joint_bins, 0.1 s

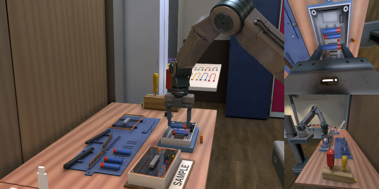R joints -6 44 -48 104 41 51 33, 503 -239 67, 0 0 -100, -100 7 0, 64. Torso joints 506. Base. Camera 399 915 470, 21 -95 -24, -98 -21 0

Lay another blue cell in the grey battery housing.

129 128 128 128 128 128 127 125 128 128 128 128
